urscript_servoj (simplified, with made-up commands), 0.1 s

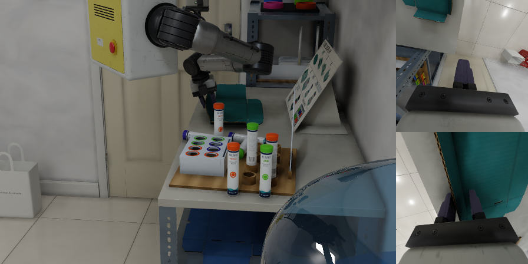R joints 69 -6 -105 94 49 -87 51, 389 145 905, 34 -2 -94, 77 -56 29, 30. L joints 80 64 -65 105 90 -108 -87, 485 385 1180, -1 1 -100, -80 60 1, 0. Torso joints 417. Base. Camera -743 -1607 1528, 49 80 -34, 85 -53 0
right: servoj([1.2087, -0.0996, -1.8273, 1.6477, 0.8583, -1.5106, 0.8965])
right: rq_move(173)
left: servoj([1.4019, 1.1231, -1.1276, 1.8345, 1.5754, -1.8788, -1.5178])
left: rq_move(255)
set_torso([0.417])
set_base([0.000, 0.000, 0.0000])

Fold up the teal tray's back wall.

right: servoj([1.2374, -0.0977, -1.8160, 1.6856, 0.8879, -1.5282, 0.9162])
set_base([0.000, 0.000, -0.0004])
